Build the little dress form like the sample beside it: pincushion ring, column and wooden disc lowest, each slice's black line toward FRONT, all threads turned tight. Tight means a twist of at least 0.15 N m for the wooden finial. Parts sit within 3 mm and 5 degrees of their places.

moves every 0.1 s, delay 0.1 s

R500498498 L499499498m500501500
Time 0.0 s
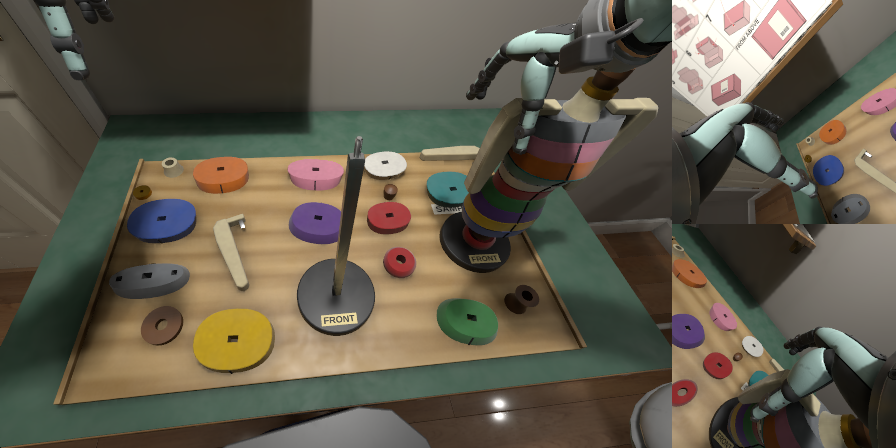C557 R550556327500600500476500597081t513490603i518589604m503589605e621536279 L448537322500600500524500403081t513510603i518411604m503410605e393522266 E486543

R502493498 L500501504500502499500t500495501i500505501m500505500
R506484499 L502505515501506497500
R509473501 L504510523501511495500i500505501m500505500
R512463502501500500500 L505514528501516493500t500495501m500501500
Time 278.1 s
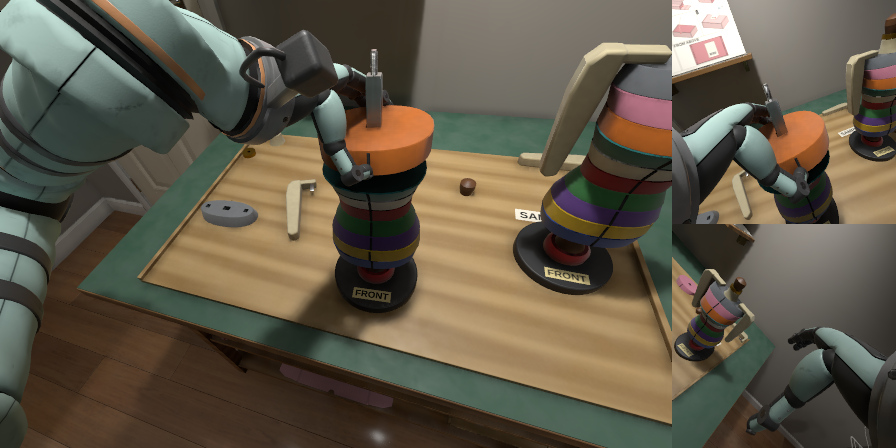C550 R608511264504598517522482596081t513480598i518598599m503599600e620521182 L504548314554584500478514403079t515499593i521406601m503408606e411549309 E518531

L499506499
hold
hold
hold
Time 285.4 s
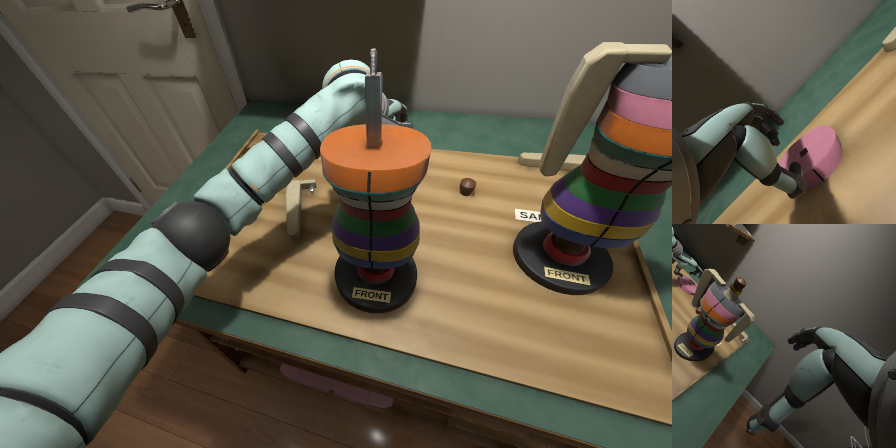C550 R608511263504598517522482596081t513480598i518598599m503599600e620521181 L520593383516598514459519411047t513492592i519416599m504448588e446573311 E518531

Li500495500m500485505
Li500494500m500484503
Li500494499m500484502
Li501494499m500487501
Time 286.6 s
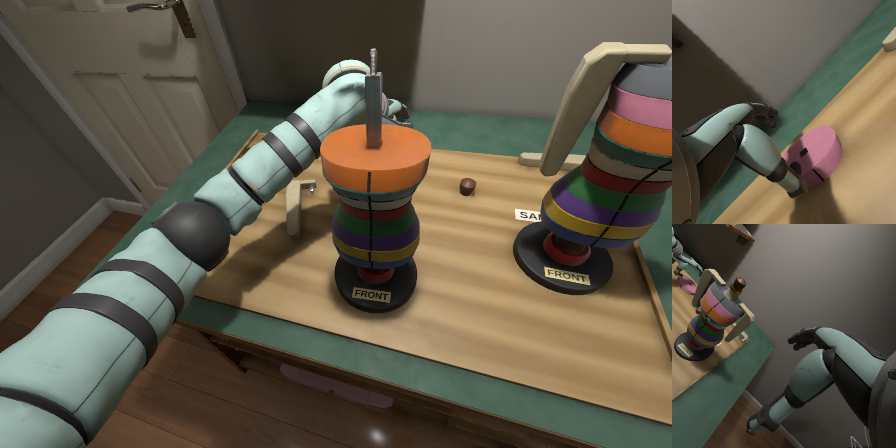C550 R608511263504598517522482596081t513480598i518598599m503599600e620521181 L520593383516598514459519411079t513492592i520394595m504406600e446573311 E518531

L499514499m500494500
L498521499m500494499
L498524499m500494499
L499522499m500494499
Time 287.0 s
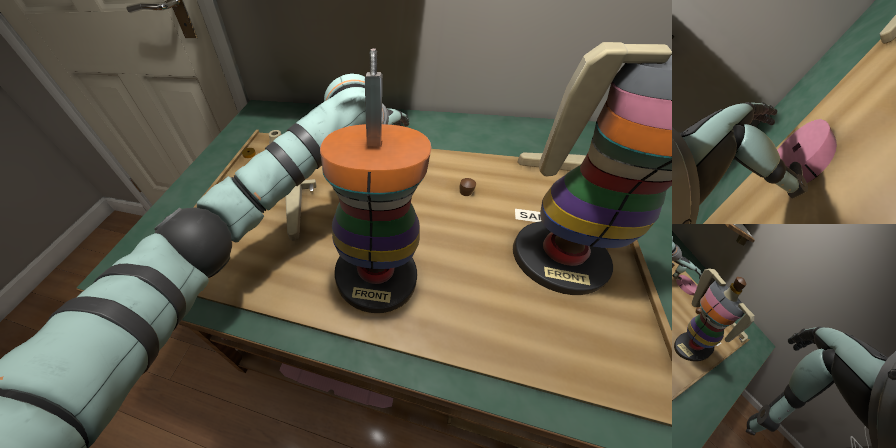C550 R608511263504598517522482596081t513480598i518598599m503599600e620521181 L520598383516598513459519411081t513492592i520393594m504398601e446575310 E518531

L500519499m500494499
L499514499m500495499
L498510499
L499505499
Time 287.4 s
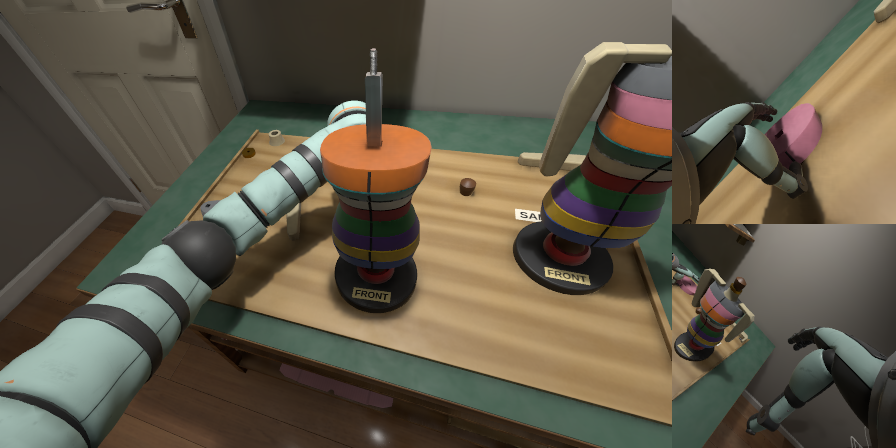C550 R608511263504598517522482596081t513480598i518598599m503599600e620521181 L520608383516598513458519411081t513492592i520393594m504390599e447579308 E518531

hold
hold
hold
Li498507505m500512505
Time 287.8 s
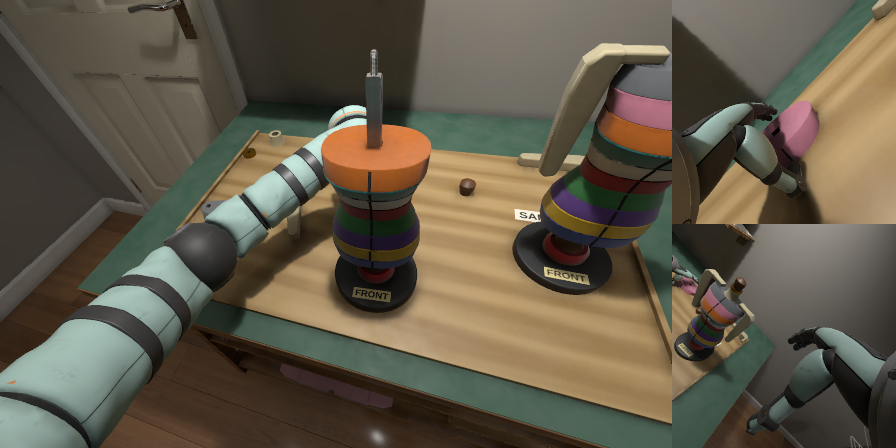C550 R608511263504598517522482596081t513480598i518598599m503599600e620521182 L520610383516598513458519411081t512491592i520393594m504388599e447580309 E518531

Li498517508m500519508
Li499518508m499519507
Li500518506m499520505
Li501519504m499520503
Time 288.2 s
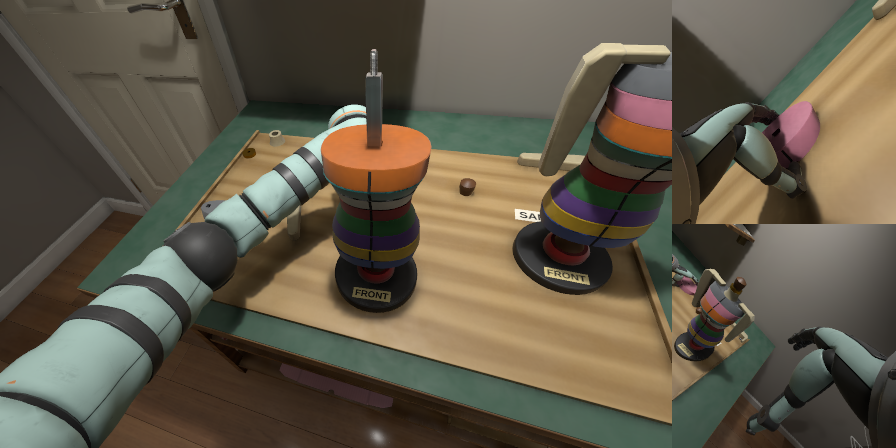C550 R608511264504598517522482596081t513480598i518598599m503599600e620521182 L520610383516598513458519411076t512491592i518404600m504402605e447580309 E518531

Li501519503m500520502
L498502499i501519503m500520501
Li500519502m500520500
Li500519502m500520500
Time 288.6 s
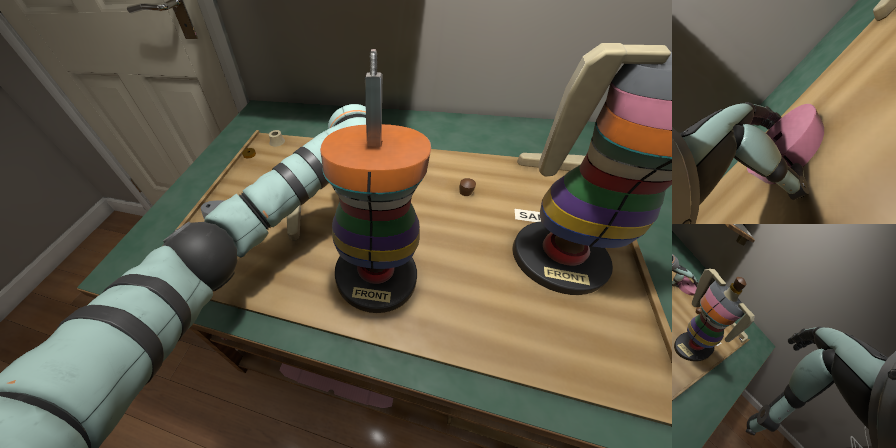C550 R608511264504598517522482596081t513480598i518598599m503599600e620521182 L520609383516598514459519411068t514494592i520414603m503414608e447580308 E518531

L498503499499500500500m500520500
hold
Li499517501
L498502498
L498492498
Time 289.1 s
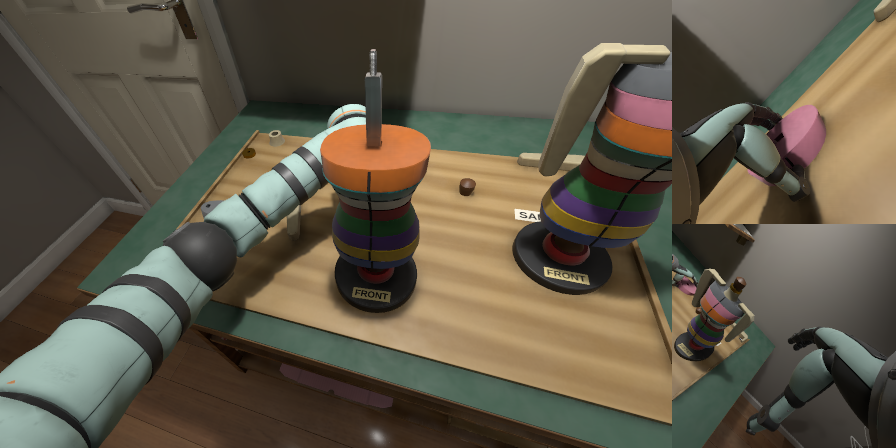C550 R608511264504598517522482596081t513480598i518598599m503599600e620521182 L520609383516598514459519411067t514496593i520417604m503416608e447580308 E518531

L498480499
L498464498
L496454495
L493446492
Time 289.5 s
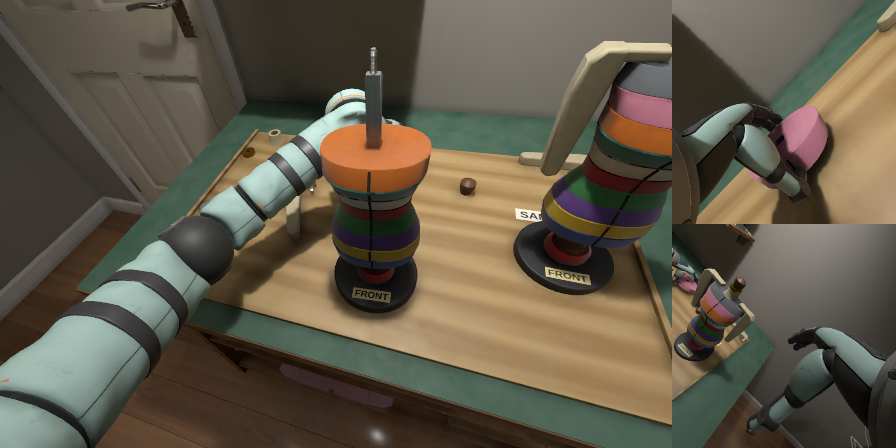C550 R608511263504598517522483596081t513480598i518598599m503599600e620521181 L520604383516598513459519411066t514498594i520419604m503419609e446577309 E518531

L489444490
L486444487e490476508
L485444484
L483444482
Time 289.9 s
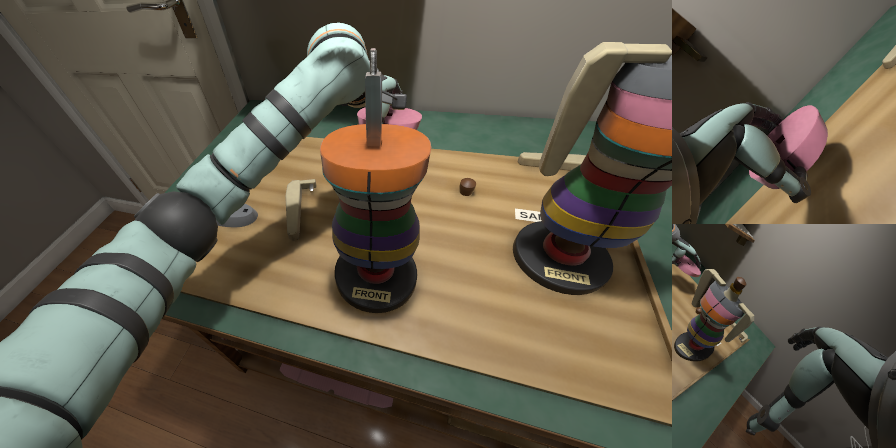C550 R608511263504598517522482596081t513480598i518598599m503599600e620521181 L516578379516598513459519411066t515498594i520419604m503419609e442568312 E518531

L483444481
L482445480
L482446478
L481447477
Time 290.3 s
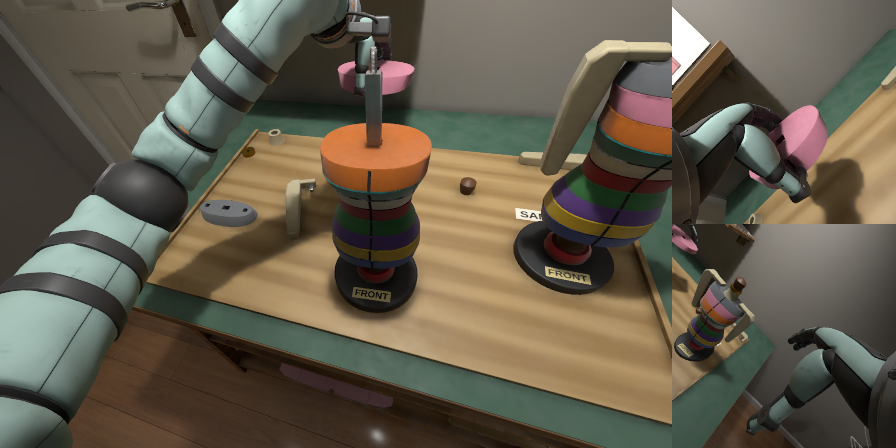C550 R608511263504598517522482596081t513480598i518598599m503599600e620521181 L508554371516598513459519411066t515498594i520419604m503419609e437557314 E518531

L481447476
L482447474
L482448473499500501500
L483449471499499501500
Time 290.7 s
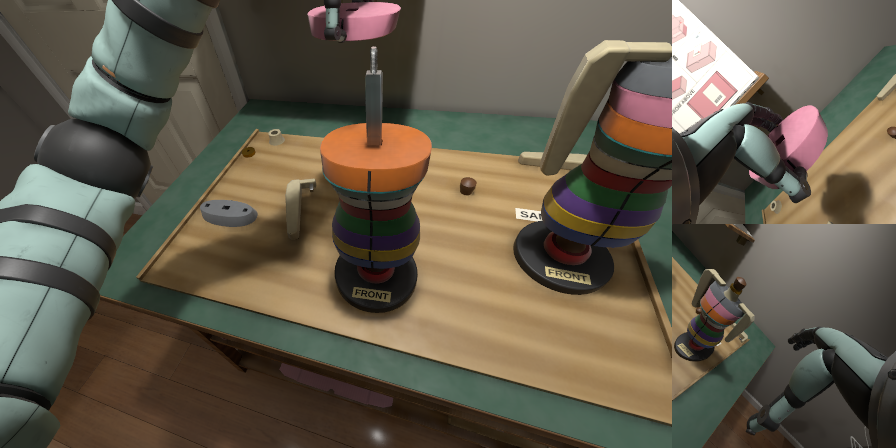C550 R608511263504598517522483596081t513480598i518598599m503599600e620521181 L501532360516598514459519411066t515498594i520419604m503419609e433543314 E518531

L483450470499497500500
L484451468500497500500
L486452466500497500500
L489454463499496500500
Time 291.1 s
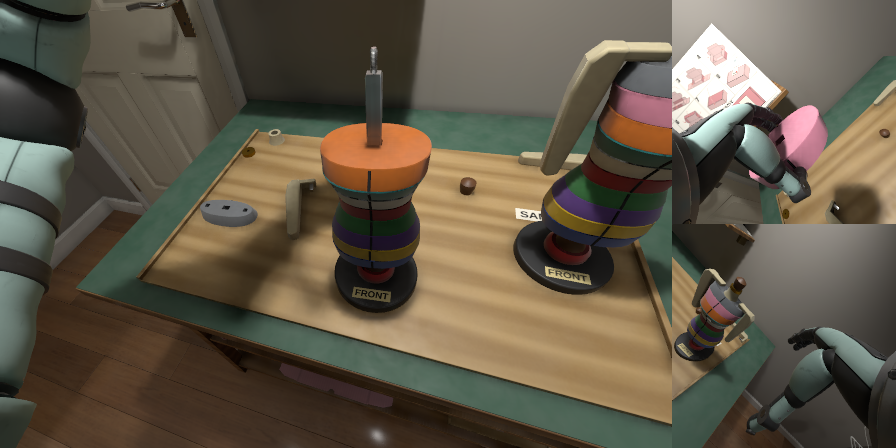C550 R608511263504598517522483596081t513480598i518598599m503599600e620521181 L495513349515598513461518410066t515498594i520419604m503419609e428526310 E518531

L492457459499494500500
L500466454500493500500
L508479451500493500500
L518503457500494500500
